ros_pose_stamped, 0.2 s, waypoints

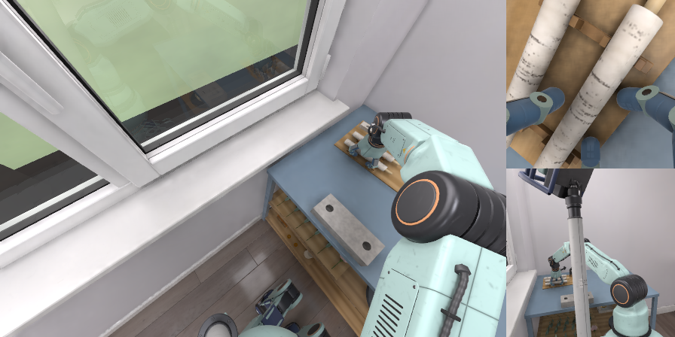R 628 338 31, 35 3 -94, -93 -7 -35, 51, tips 0 -34 147, 29 17 146, -29 17 147. Base. Head 54 60. Camera 17 264 656, 29 40 -87, 81 -59 0
pose: {position: {x: 0.6285, y: 0.3378, z: 0.0310}, orientation: {x: -0.722, y: 0.668, z: -0.122, w: 0.130}}
gripper: {position: 0.0514}
thumb: {thumb_x: 0.0000, thumb_y: -0.0337, thumb_z: 0.1468}
index: {index_x: 0.0291, index_y: 0.0171, index_z: 0.1464}
middle: {middle_x: -0.0292, middle_y: 0.0167, middle_z: 0.1466}
base: {forward: 0.0000, left: 0.0000, turn_left: 0.000}
head: {pan: 0.943, tilt: 1.050}

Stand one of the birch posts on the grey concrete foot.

pose: {position: {x: 0.6293, y: 0.3382, z: 0.0283}, orientation: {x: -0.722, y: 0.668, z: -0.122, w: 0.131}}
gripper: {position: 0.0515}
index: {index_x: 0.0290, index_y: 0.0174, index_z: 0.1469}
middle: {middle_x: -0.0290, middle_y: 0.0174, middle_z: 0.1469}
base: {forward: 0.0001, left: 0.0001, turn_left: 0.000}
